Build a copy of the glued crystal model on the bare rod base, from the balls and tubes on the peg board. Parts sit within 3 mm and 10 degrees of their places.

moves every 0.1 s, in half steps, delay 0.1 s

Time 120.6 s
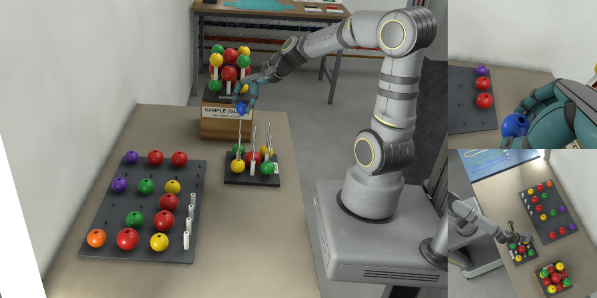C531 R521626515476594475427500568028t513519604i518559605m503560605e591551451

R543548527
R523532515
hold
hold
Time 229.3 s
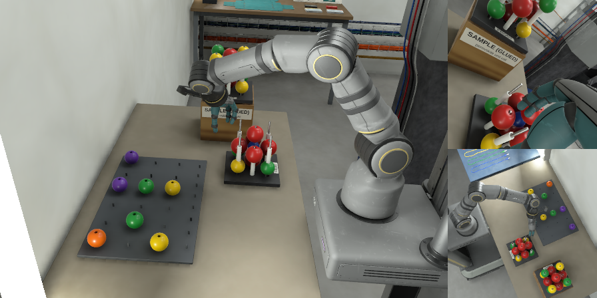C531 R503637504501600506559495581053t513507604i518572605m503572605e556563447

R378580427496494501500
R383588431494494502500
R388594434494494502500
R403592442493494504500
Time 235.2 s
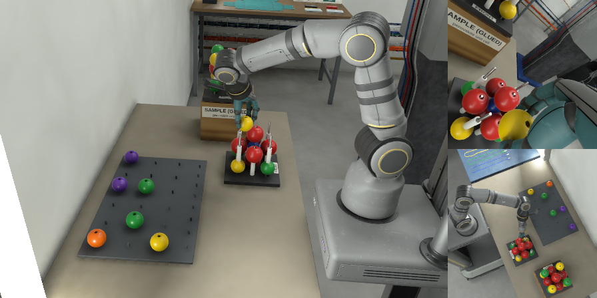C531 R523631503501600495560503580037t513515605i518564605m503565605e571555448

R606520532508504501500
R579524523
R552524516
R529516510
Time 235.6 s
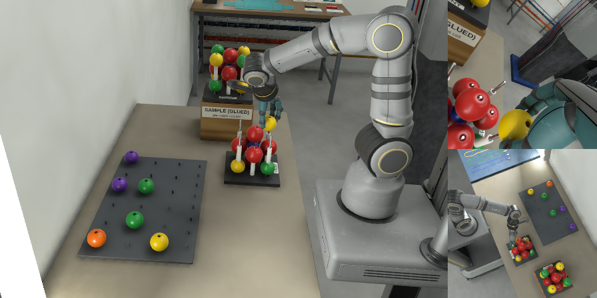C531 R538634507500600499561501579037t513515605i518564605m503565605e584551450

hold
hold
hold
hold
hold
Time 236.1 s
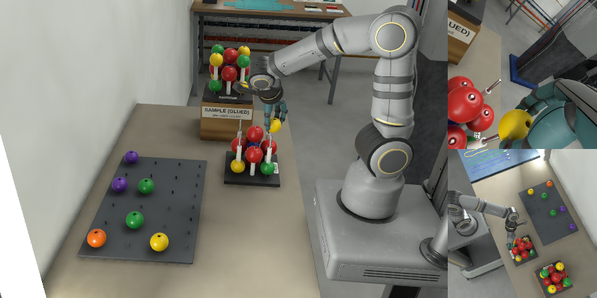C531 R541635508500600500562500579037t513515605i518564605m503565605e586551451

hold
R497500500
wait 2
R496510498
R494518499
R496526498
R497528500
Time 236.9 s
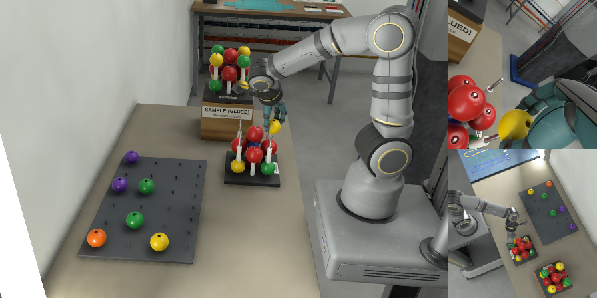C531 R540637508500600500562500579037t513515605i518564605m503565605e585551450

R497530500
R498534501
R500544500
R500552500
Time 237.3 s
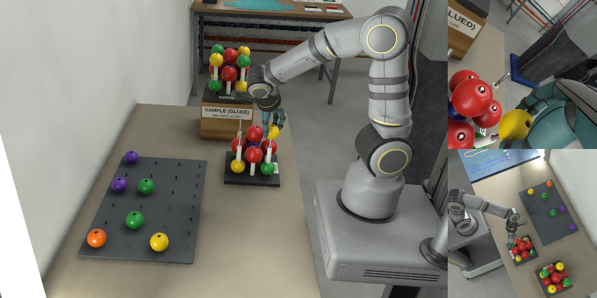C531 R540641508500600500562500579037t513515605i518564605m503565605e582552450

R500550500
R498540501
hold
R500512500
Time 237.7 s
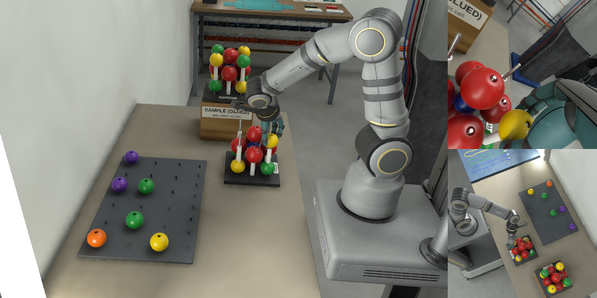C531 R540648508500600500562500579037t513515605i518564605m503565605e577553450

hold
hold
hold
R498498501t501513498i499492499m501497500
R498496501t500504500i500497500m500499500
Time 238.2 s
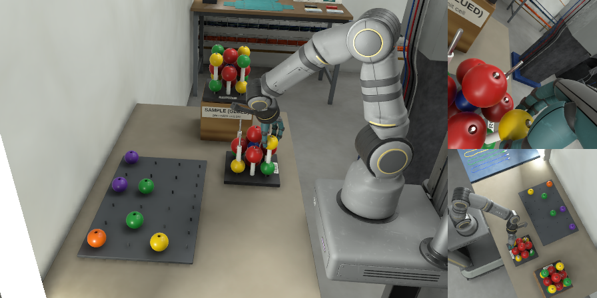C531 R540649508500600500562500579037t513515605i518564605m503565605e576553450

R498492501t500499500i500501500m500501500
R498490501t500499500i500501500
R498482501t500499500i500502500m500502500
R500474500t500498500i500502500m500502500
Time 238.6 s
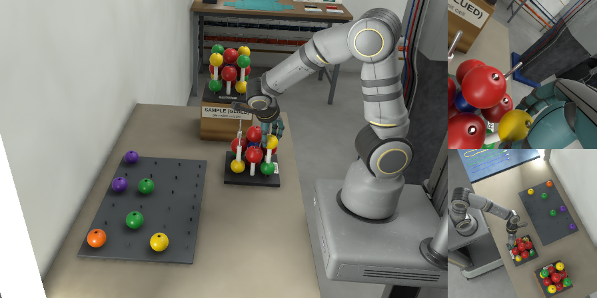C531 R540649508500600500562500579041t512513605i518565605m503567605e576553450

R498452501t500496500i500504500m500504500
R493436498t500497500i500502500m500502500
R474428493500496500500t500495500i500505500m500504500
R446432485502494499500m500502500
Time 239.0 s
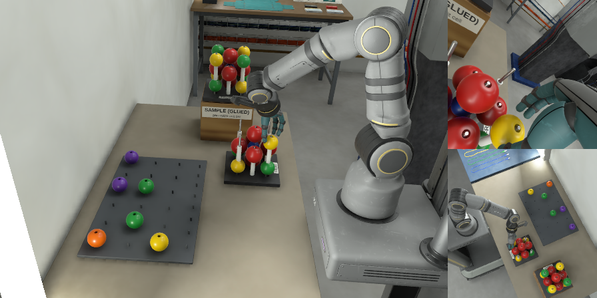C531 R540643508500600500562500579047t512510605i518569605m503570605e580552450

R410448476502488499500
R381464469504486499500
R361484464504482499500
R350500460506482501500
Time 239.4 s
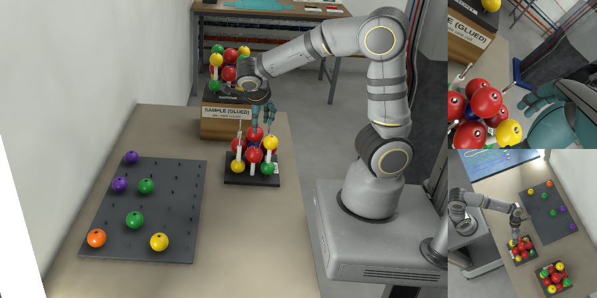C531 R530634505500600501558499581053t512507605i518572605m503572605e579552449

R348516460504480502500
R348528460504478505500
R349538461505476506500
R352544462505476509500
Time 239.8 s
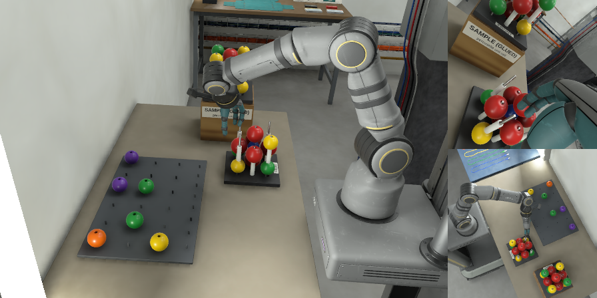C531 R508635499500600503550497586053t512507605i518572605m503572605e564558446

R353550463503476510500
R356554463502476512500
R360560465503478513500
R361566467501478514500
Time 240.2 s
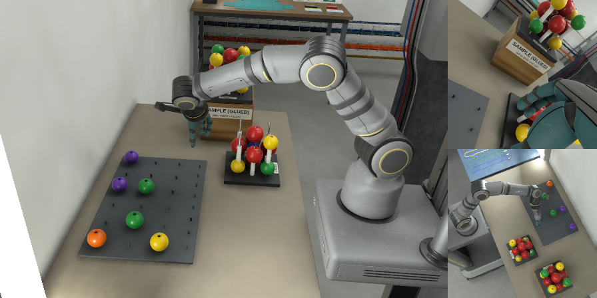C531 R486642494496600505540497592053t512507605i518572605m503572605e550568444

R364572467501478514500
R368576469500480516500
R385576473500482513500
R404572478500486513500
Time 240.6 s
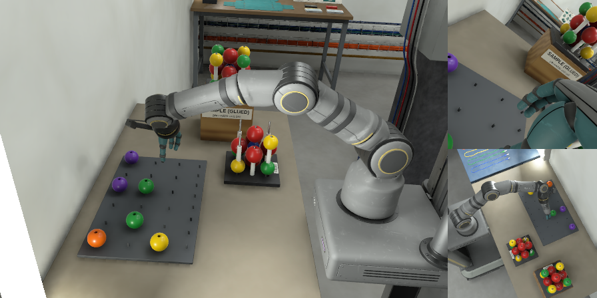C531 R465652489490599505530498596053t512507605i518572605m503572605e539583444

R432562486500488510500
R457548492499492508500
R476530496
hold
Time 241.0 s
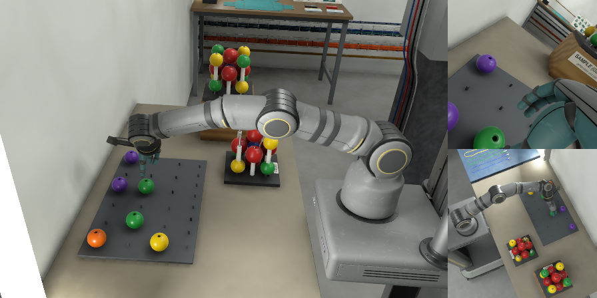C531 R453661485485599504523499597053t512507605i518572605m503572605e532597446

hold
hold
hold
hold
hold
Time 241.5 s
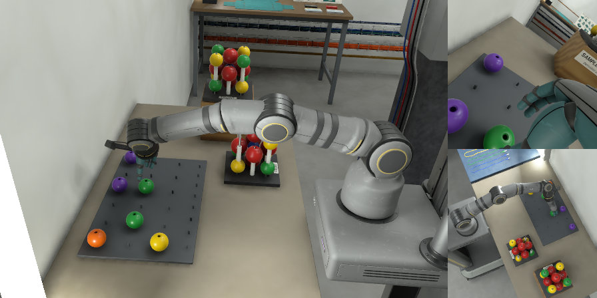C531 R451663485483598504522500597053t512507605i518572605m503572605e532599446

hold
R501498502
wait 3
R501508502
R503518503
R504536502
R503550503
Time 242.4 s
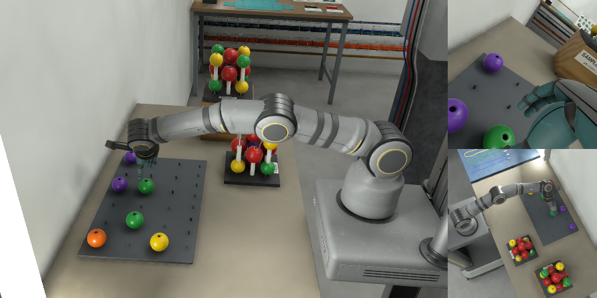C531 R452664485483598504522500597053t512507605i518572605m503572605e532599446

R501556502
R501556502t500502500i499498500m500497500
R501544502t500504500i499495500m500495500
R501532502m500496500
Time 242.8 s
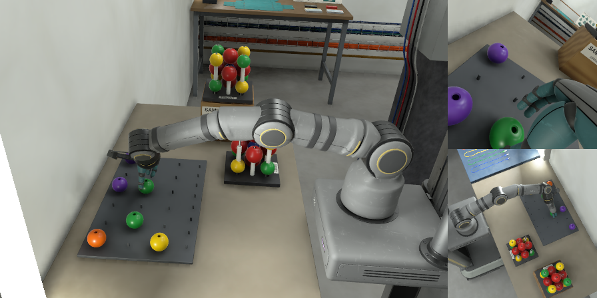C531 R452672485483599504522500597052t512507605i518572605m503571605e531603446

R501518502t501500500i500500499m500499500
Rt501505500i500497500m500498500
Rt500501500i500499500m500499500
R500500500t500502500i500497500
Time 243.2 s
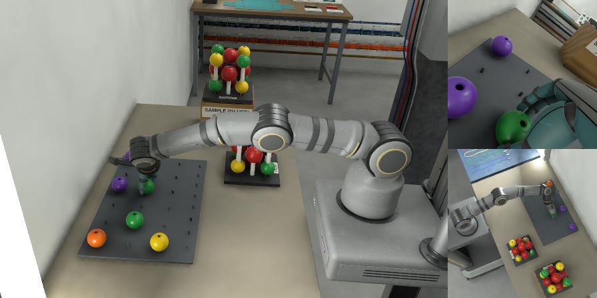C531 R452676486483598504522500597046t513510605i517568605m503568605e530605446

Rt500507499i500495499m500497499
Rt501514498i500490499m500494499
Rt501516497i500490499m500494499
Rt501516497i500489498m500494499
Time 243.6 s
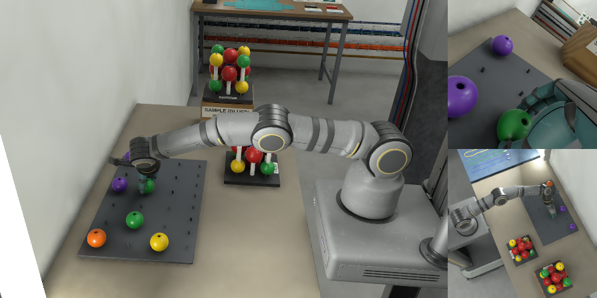C531 R452676485483598504522500597038t513514604i518564605m503564605e530605446

Rt501516497i500488498m500493499
hold
hold
Rt500511498i499492499m501496499
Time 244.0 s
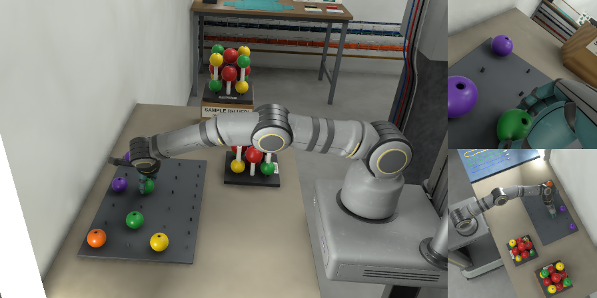C531 R452676485483598504522500597037t513514604i518564605m503563605e530605446

hold
hold
R501490502
R501480502
R501466502
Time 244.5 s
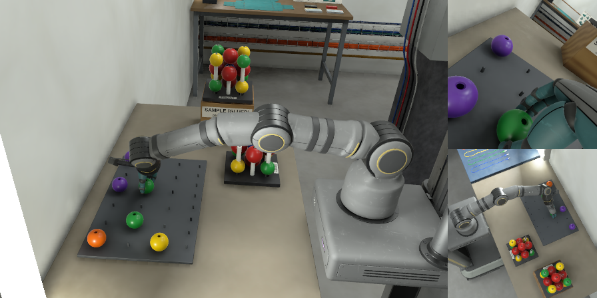C531 R452676485483598504522500597038t513513604i518564605m504563605e530605446

R500452500
R500430500
R504412502
R520406512499500498500
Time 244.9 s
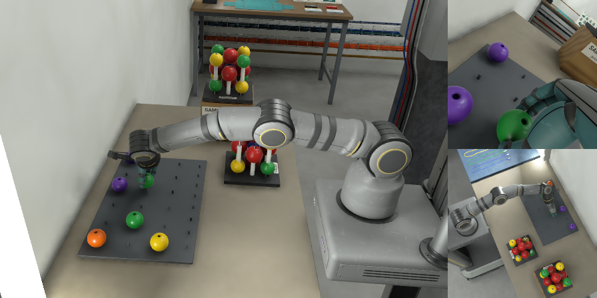C531 R452670485483598504522500597038t513513604i518564605m504563605e531601446

R542406525496502495500
R566410542494502492500
R586412554491502492500t501514498m500495499
R603416563491502492500t501515498i500490499e569386524
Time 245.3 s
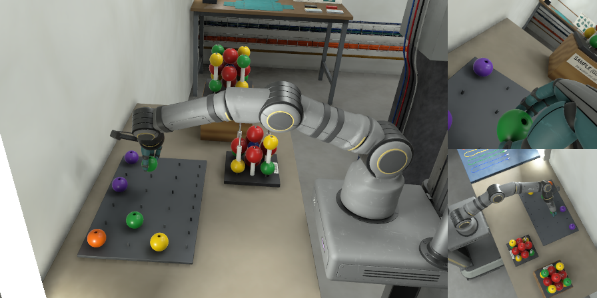C531 R456656488484599503523501597038t513513604i518564605m504563605e535590446

R613422568491502492500t502517497i500489498m500494498
R620428567491504492500
R621434569
R626440568495504494500t501517497
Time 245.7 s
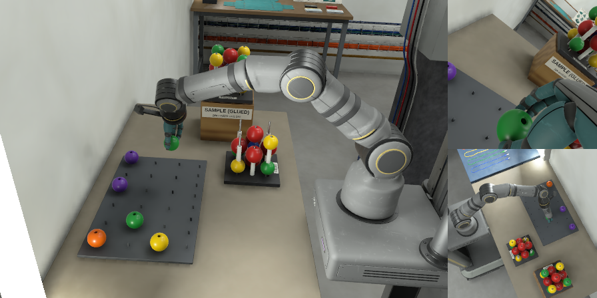C531 R472644497488599498524505597037t513514604i518563605m503563605e545573449

R628446571496504495500
R633452570
R633458570499504498500
R636464567503504500500
